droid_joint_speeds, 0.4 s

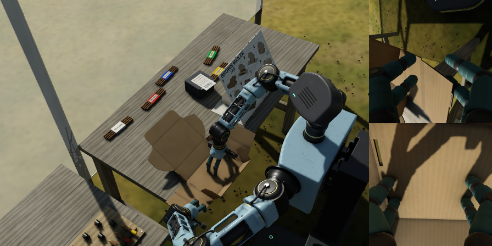R joints 85 16 -121 89 84 -58 -15, 431 -46 15, 1 0 -100, -1 100 0, 100, tips 19 -59 131, 19 57 131, -19 56 131, -19 -58 131. L joints 69 75 -108 107 116 -42 -84, 358 232 35, -3 -59 -81, 4 81 -59, 40, tips 19 28 131, 19 -28 131, -19 -28 131, -19 29 131. Torso joints 730. Base. Camera -124 867 1495, 42 -52 -75, -81 -58 -6

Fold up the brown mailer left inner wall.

[0.00, 0.00, 0.00, 0.00, 0.00, 0.00, 0.00, 0.11, 0.000, 0.000, 0.000, 0.000, 0.000, 0.000, 0.000, 0.000, 0.000, 0.000, 0.000, 0.000, 0.45, -0.32, 0.16, 0.29, -0.64, -0.46, 1.21, 0.64, 0.000, 0.000, 0.000, 0.000, 0.000, 0.000, 0.000, 0.000, 0.000, 0.000, 0.000, 0.000, 0.000, 0.000, 0.000, 0.000]
